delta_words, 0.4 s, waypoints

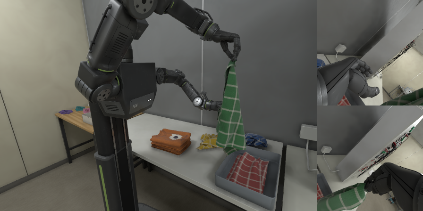R 290 -11 609, 22 96 -17, 91 -26 -33, 0, tips 13 37 105, 20 45 106, 4 35 104, -11 39 102, -24 40 92. L 361 238 775, 9 0 -100, -100 0 -9, 36, tips 12 -15 105, 18 -64 105, 3 -64 105, -10 -64 102, -23 -66 92. Base. Camera 547, -2 25 97, 100 6 0

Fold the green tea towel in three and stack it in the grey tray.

R away 1 open 1t501515494i497488496m500499499r500500500l500501500 L right 0 close 1t500500500r500500500l500500500 B500500500
